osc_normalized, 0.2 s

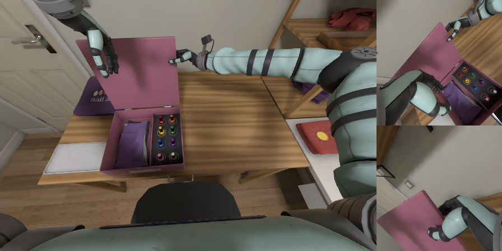R 599 35 311, -7 98 -17, 98 4 -19, 31, tips 13 19 104, 18 62 105, 3 63 105. L 409 173 398, -42 -2 -91, -90 -3 42, 32, tips 12 -17 104, 18 -61 105, 4 -62 105. Base. Head -3 52. Camera 124 -3 590, 52 -3 -85, -5 -100 1

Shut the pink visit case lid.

[-0.001, 0.012, 0.000, 0.000, 0.000, 0.000, 0.11, 0.001, -0.022, 0.000, 0.000, 0.006, 0.000, 0.000, 0.000, 0.000, 0.000, 0.000, 0.000, 0.000, 0.000, 0.000, 0.19, 0.000, 0.000, 0.000, 0.000, 0.000, 0.000, 0.000, 0.000, 0.000, 0.000, 0.000, 0.000, 0.000, 0.000]
